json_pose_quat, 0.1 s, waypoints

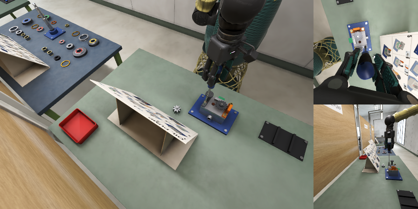R 722 -21 274, 0 0 -100, 79 -61 0, 42. Base. Camera 1113 -21 674, -44 -29 -85, -43 90 -8
{"arm": {"position": [0.722, -0.021, 0.274], "rotation": [0.001, -0.897, -0.441, -0.001], "gripper": 0.042}, "base": [0.000, 0.000, 0.000]}

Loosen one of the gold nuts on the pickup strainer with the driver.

{"arm": {"position": [0.722, -0.020, 0.275], "rotation": [-0.002, -0.897, -0.441, 0.001], "gripper": 0.002}}
